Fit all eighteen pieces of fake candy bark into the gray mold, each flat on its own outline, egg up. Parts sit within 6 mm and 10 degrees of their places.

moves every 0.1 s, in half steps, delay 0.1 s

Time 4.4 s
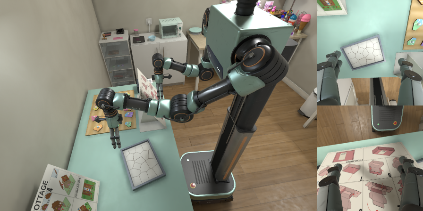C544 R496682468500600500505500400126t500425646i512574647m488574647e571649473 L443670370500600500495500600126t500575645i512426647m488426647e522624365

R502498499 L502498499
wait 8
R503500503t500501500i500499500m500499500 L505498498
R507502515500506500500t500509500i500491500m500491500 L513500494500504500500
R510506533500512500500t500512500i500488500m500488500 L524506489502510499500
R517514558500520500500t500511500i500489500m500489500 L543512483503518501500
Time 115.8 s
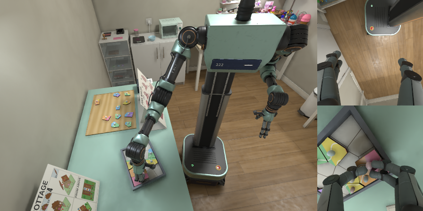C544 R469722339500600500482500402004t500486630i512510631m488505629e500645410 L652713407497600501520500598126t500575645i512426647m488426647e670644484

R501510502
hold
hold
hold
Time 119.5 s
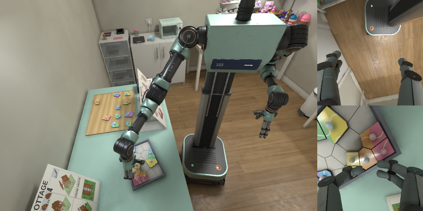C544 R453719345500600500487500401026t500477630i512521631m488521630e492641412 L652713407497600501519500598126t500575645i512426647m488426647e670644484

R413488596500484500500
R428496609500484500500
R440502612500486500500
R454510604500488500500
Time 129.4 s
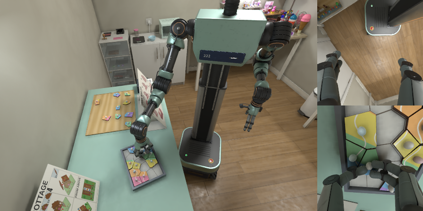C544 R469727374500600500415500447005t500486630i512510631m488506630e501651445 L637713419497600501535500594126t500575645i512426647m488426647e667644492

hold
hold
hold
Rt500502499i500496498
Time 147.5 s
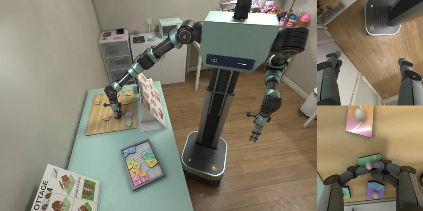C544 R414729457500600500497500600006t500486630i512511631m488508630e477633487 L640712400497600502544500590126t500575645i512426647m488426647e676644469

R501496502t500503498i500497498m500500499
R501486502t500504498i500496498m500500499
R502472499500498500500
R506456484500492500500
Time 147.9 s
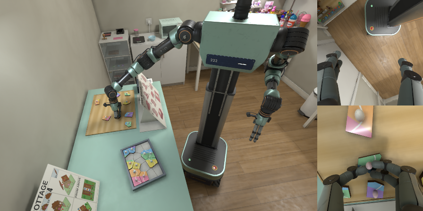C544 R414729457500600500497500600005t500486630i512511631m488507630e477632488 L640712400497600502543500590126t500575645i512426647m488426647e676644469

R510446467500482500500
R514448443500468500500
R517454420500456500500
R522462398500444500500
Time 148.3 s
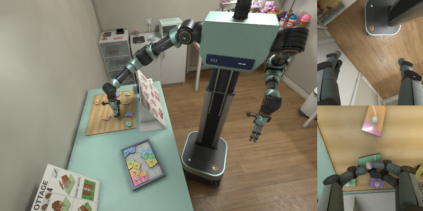C544 R415719451500600500485500599005t500486630i512511631m488506629e475627492 L640712400497600502544500590126t500575645i512426647m488426647e676644469

R525462384500436500500
R528466380500434500500i500495498m500499500
R531470379500434500500
R537474381500434500500
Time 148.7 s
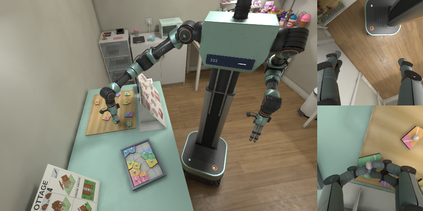C544 R419713432500600500450500587005t500486630i512511631m488506629e476633481 L640712400497600502544500590126t500575645i512426647m488426647e676644469

R539478382500432500500
R544482382500432500500
R551488383500434500500
R559494386498432501500
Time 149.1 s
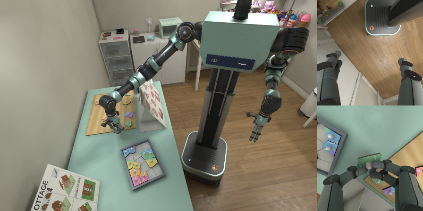C544 R427708404500600500413500550004t500486630i512511631m488505629e480640462 L640712400497600502544500590126t500575645i512426647m488426647e676644469

R565502395498432501500
R576516405500430500500
R582528418500432500500
R581542442500438500500
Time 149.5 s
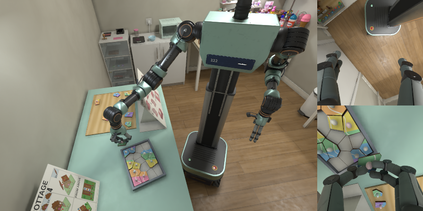C544 R440709382500600500400500503004t500486630i512511631m488505629e489643444 L640713399497600502543500590126t500575645i512426647m488426647e676644470

R574546465498446501500
R556540488498462501500
R537528499498476501500
R517514503500488500500
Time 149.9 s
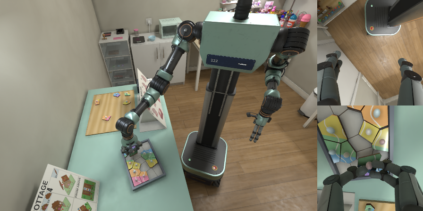C544 R454718373500600500406500466004t500486630i512511631m488505629e498647438 L640713399497600502544500590126t500575645i512426647m488426647e676644470

R505504502
hold
hold
R503510501500502500500
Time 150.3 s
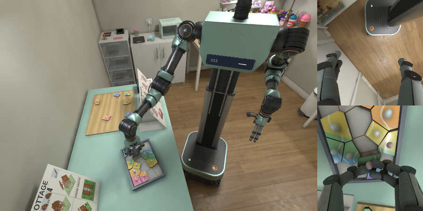C544 R456720373500600500408500461004t500486630i512511631m488505629e499648438 L640713400497600502544500590126t500575645i512426647m488426647e676644470

R502522504
R502526504500502500500
R501520502
R501510502
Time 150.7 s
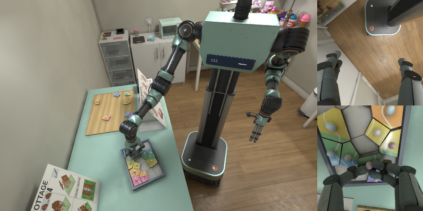C544 R456724373500600500408500462004t500486630i512511631m488505629e500648437 L640713400497600502544500590126t500575645i512426647m488426647e676644470

hold
hold
hold
hold
hold
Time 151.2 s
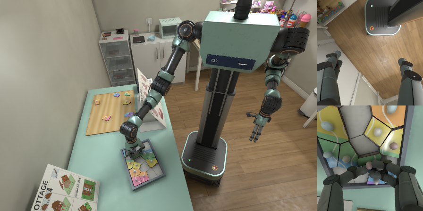C544 R456726373500600500408500462004t500486630i512511631m488505629e500647437 L640713400497600502544500590126t500575645i512426647m488426647e676644470

R501500502
hold
R501498502
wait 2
R502500504
R502502504
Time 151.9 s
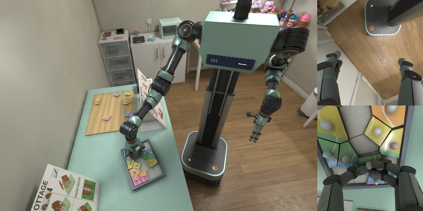C544 R456726373500600500408500462004t500486630i512511631m488505629e500647437 L640713400497600502544500590126t500575645i512426647m488426647e676644470

R503506501
R503508501
R503508501
R501506502
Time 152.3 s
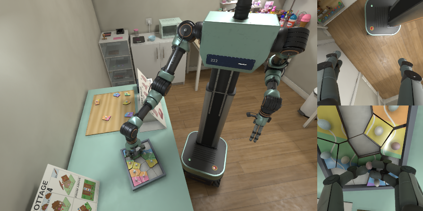C544 R456727373500600500408500462004t500486630i512511631m488505629e500647436 L640713400497600502544500590126t500575645i512426647m488426647e676644470

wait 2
Rt500503499i500496498
Rt500501500i500499500
R501502502t500499500i500501500m500501500
Rt500498500i500502500m500503500
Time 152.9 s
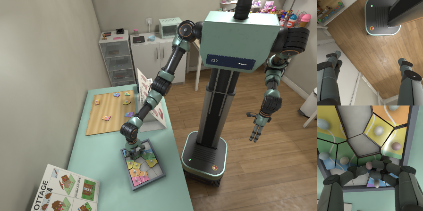C544 R456728373500600500408500462004t500486630i512511631m488505629e500647436 L640713399497600502544500590126t500575645i512426647m488426647e676644469

Rt500496500i500504500m500504500
Rt500495500i500505500m500505500
Rt500491500i500510499m500513500
Rt500495500i500508500m500512501
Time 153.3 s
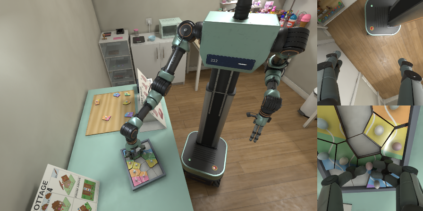C544 R456729373500600500408500462010t500484630i512513631m488508629e500647436 L640713399497600502544500590126t500575645i512426647m488426647e676644469

Ri500505499
Ri500501500
hold
hold
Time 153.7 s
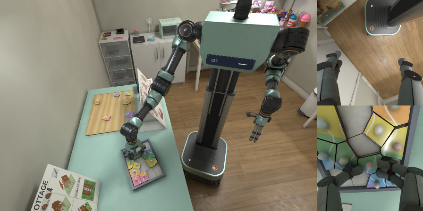C544 R456729373500600500408500462026t500478630i512521631m488520630e500647436 L640713400497600502544500590126t500575645i512426647m488426647e676644470

hold
R501496502
R503492501
R503478501
R501462502
R490448502500504500500
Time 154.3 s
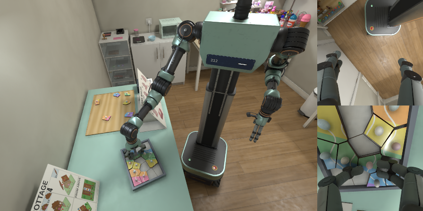C544 R456728373500600500408500462026t500478630i512521631m488520630e500647437 L640713400497600502544500590126t500575645i512426647m488426647e676644470

R477440503500510500500
R460434509500518500500
R444432521500528500500
R432436548500536500500
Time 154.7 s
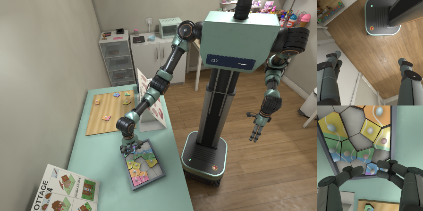C544 R452716374500600500405500468026t500478630i512521631m488521630e497647439 L640713400497600502544500590126t500575645i512426647m488426647e676644470

R429444577500542500500
R441464603500546500500
R455482616500546500500
R472500624500542500500
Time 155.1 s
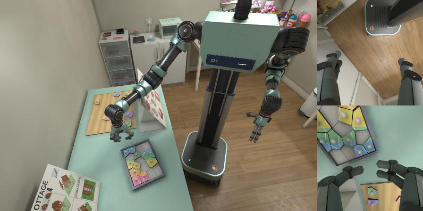C544 R440705385500600500400500492026t500478630i512521631m488521630e486643452 L640713399497600502544500590126t500575645i512426647m488426647e676644469

R482510626500540500500
R490520629500542500500
R496526624500540500500
R501532624500540500500
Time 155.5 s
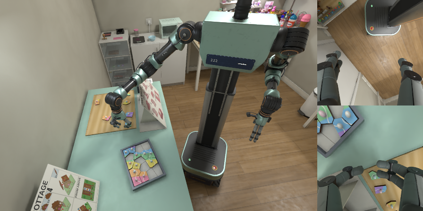C544 R434707414499600500403499526026t500478630i512521631m488521630e479638478 L640712400497600502544500590126t500575645i512426647m488426647e676644469

R504536627500542500500
R505540625499542498500
R507544624499542498500
R506544611500536500500
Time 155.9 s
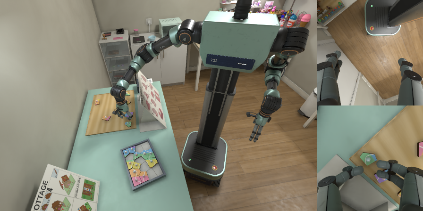C544 R434714439499600500415500553026t500478630i512521631m488521630e475624499 L640712400497600502544500590126t500575645i512426647m488426647e676644469

R506538592500530500500
R505530570502524499500
R502518545502516499500
R502508523
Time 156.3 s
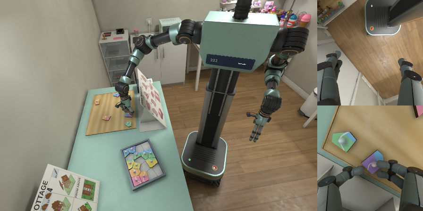C544 R435723458500600500429500570026t500478630i512521631m488521630e474614506 L640712400497600502543500590126t500575645i512426647m488426647e676644469

hold
hold
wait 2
R504498498
R505498498
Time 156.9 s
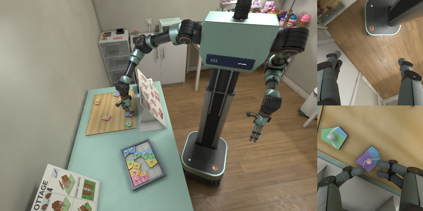C544 R435724461500600500431500573026t500478630i512521631m488521630e474614507 L640712400497600502544500590126t500575645i512426647m488426647e676644469

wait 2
R502498499
hold
R502500499t500506499i500496500m500496500
R500506500499500503500i500495500m500495500
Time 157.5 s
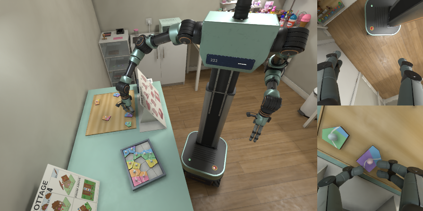C544 R435724461500600500431500573026t500478630i512521631m488521630e474614507 L640712400497600502544500590126t500575645i512426647m488426647e676644469

R500516500i500495500
R500520500t500503500i500495500m500495500
R502520499i500495500m500495500
R500514500t500502500i500495500m500495500
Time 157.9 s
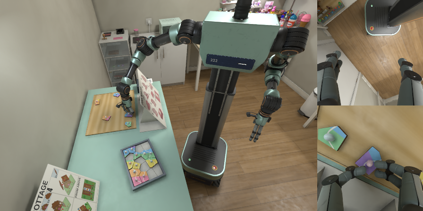C544 R435727461499600500431500573015t500484629i512516631m488516630e477619507 L640712400497600502544500590126t500575645i512426647m488426647e676644469

R502508499t500503500i500495500m500495500
Rt500504500i500495500m500495500
Rt500504500i500495500m500495500
Rt500498500i500500499m500495500
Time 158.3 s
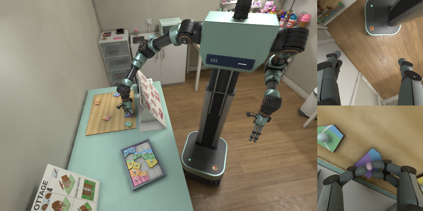C544 R435730461499600500431500573008t500486629i512511631m488511630e478622507 L640712400497600502544500590126t500575645i512426647m488426647e676644469

Rt500500499i500498499m500501500
Rt500502498i500497498m500500499
Rt500504498i500496498m500500499
R502496499
R500486500
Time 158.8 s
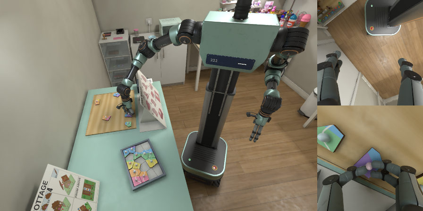C544 R435730461499600500431500573006t500486629i512511631m488507630e478622507 L640712400497600502544500590126t500575645i512426647m488426647e676644469

R501472497500498500500
R500456485500490500500
R498444466500478500500
R494444437500460500500
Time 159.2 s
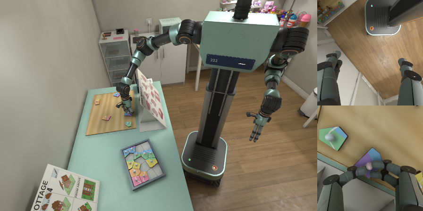C544 R435725460499600500429500571005t500486629i512511631m488507630e475616507 L640712400497600502544500590126t500575645i512426647m488426647e676644469

R492450414502444499500
R489454391500430500500
R487454379500422500500
R485456369500416500500
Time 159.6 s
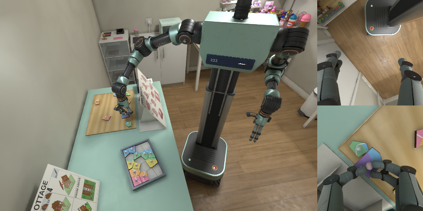C544 R433716447499600500412499547005t500486629i512511631m488507630e473619501 L640712400497600502543500590126t500575645i512426647m488426647e676644469

R487458368500416500500
R487460368500416500500
R486460370500416500500
R487464383500424500500
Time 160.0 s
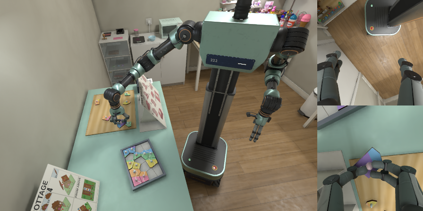C544 R429706418500600500401500483005t500487629i512511631m488507630e477636479 L640712400497600502544500590126t500575645i512426647m488426647e676644469

R492470403501436502500
R494476428499452503500
R498484455499470503500
R497490479498486501500
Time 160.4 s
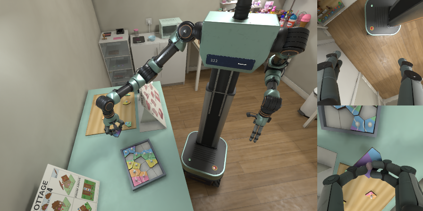C544 R427701398501600501418501443005t500487629i512511631m488507630e480638456 L640713399497600502544500590126t500575645i512426647m488426647e676644469

hold
hold
hold
hold
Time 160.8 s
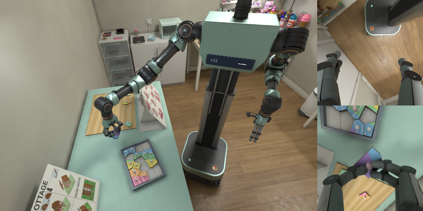C544 R426700394500600500423500436005t500487629i512511631m488507630e480637452 L640712400497600502543500590126t500575645i512426647m488426647e676644470

hold
hold
R502496504
hold
hold
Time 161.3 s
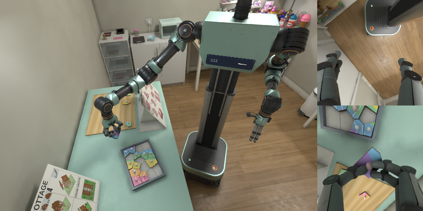C544 R426700394500600500423500436005t500487629i512511631m488507630e480637452 L640713400497600502543500590126t500575645i512426647m488426647e676644469

hold
B500501500
B496508500
B491522499
B484537499
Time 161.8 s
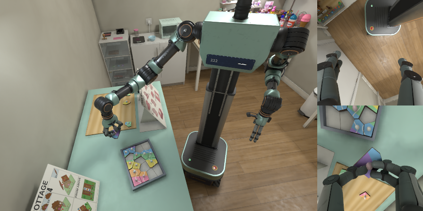C544 R426700394501600500423500436005t500487629i512511631m488507630e481637453 L640712399497600502544500590126t500575645i512426647m488426647e677644469

B480547499
B478551499
B479549499
B483541499
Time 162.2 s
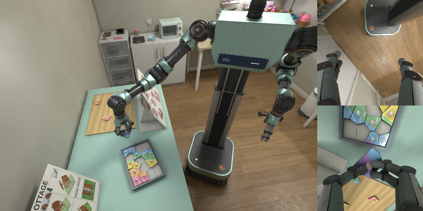C544 R443700395500600500423500436005t500487629i512511631m488507630e500638454 L656713400497600502544500590126t500575645i512426647m488426647e698644469

B489527499
hold
hold
hold
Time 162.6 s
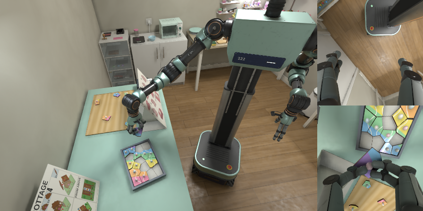C544 R461699396499600500423499436005t500487629i512511631m488507630e513637454 L674713400496600502544500590126t500575645i512426647m488426647e710644470

hold
hold
hold
hold
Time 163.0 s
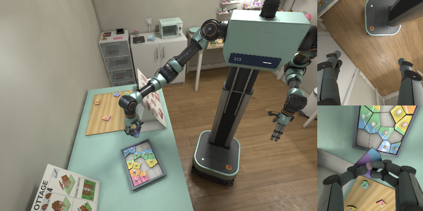C544 R457701396501600500423500437005t500487629i512511631m488507630e512637454 L671712400498600502544500590126t500575645i512426647m488426647e709644470

hold
hold
hold
R503500501500498500500
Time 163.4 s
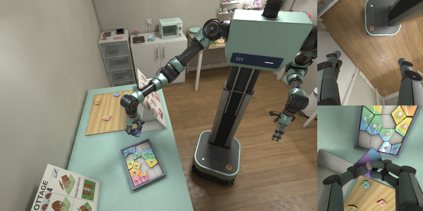C544 R458700396500600500423500437005t500487629i512511631m488507630e513637454 L672713400497600502544500590126t500575645i512426647m488426647e709644469

R512506497500490500500
R521516493500480500500
R533538485500464500500
R543558479500450500500
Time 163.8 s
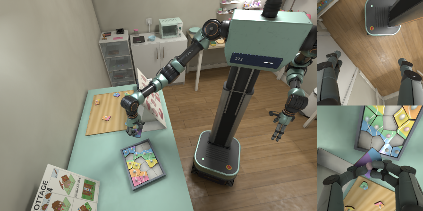C544 R459701395500600500426500433005t500487629i512511631m488507630e513638453 L672713400497600502544500590126t500575645i512426647m488426647e709644470

R544568476500442500500
R539568478499442503500
R524552485499456503500
R514536492500472500500
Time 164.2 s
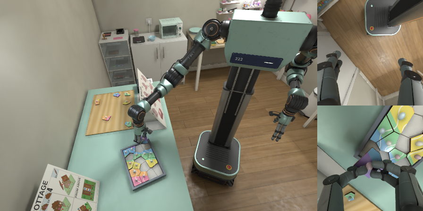C544 R467715390500600500458500409005t500487629i512511631m488507630e520643449 L672713400497600502544500590126t500575645i512426647m488426647e709644470

R505514496500486500500
hold
hold
hold
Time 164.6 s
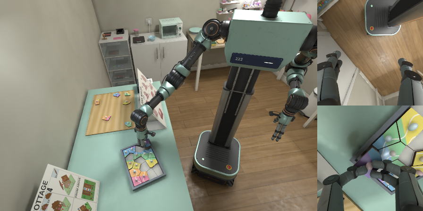C544 R469720389500600500470500404005t500487629i512511631m488507630e521643446 L672713400497600502544500590126t500575645i512426647m488426647e709644470

R503510503
R503522503
R503526501
R503518501
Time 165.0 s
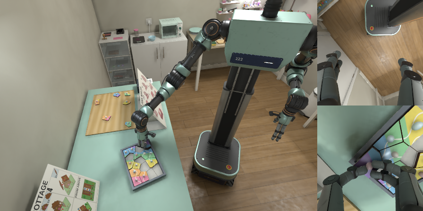C544 R469723389500600500470500405005t500487629i512511631m488507630e522643445 L672713400497600502544500590126t500575645i512426647m488426647e709644470

R503510503
hold
hold
hold
R500500500500502500500
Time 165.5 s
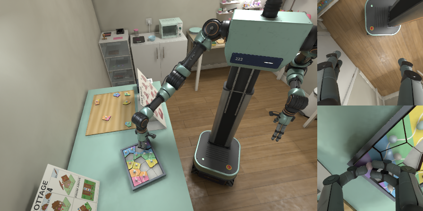C544 R469726389500600500470500405005t500487629i512511631m488507630e522643444 L672713400497600502544500590126t500575645i512426647m488426647e709644470

R499502498
R501506497
R503508501
R502508504
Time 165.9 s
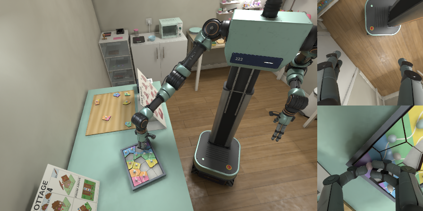C544 R469727389500600500469500405005t500487629i512511631m488507630e522642442 L672713400497600502544500590126t500575645i512426647m488426647e709644470

R501506502
hold
R503500501
hold
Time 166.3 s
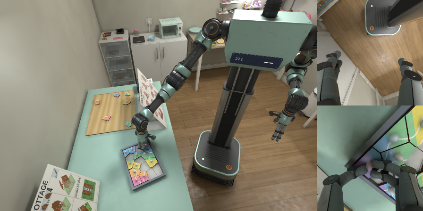C544 R469728389500600500469500405005t500487629i512511631m488507630e522641441 L672713400497600502544500590126t500575645i512426647m488426647e709644470

hold
Rt500501500i500497499
Rt500500501i500499500
Rt500498500i500502500m500502500
Rt500497500i500503500m500503500
Rt500496499i500505500m500505500
R501498502t500492500i500508500m500511501
Rt500494500i500508500m500511501
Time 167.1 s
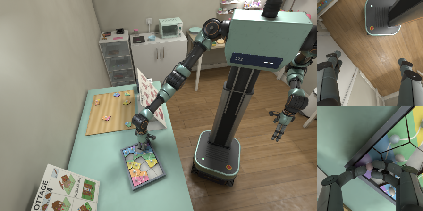C544 R469728389500600500469500405010t500484629i512513631m488509630e522642441 L672713400497600502544500590126t500575645i512426647m488426647e709644470

Rm500509501
hold
hold
hold
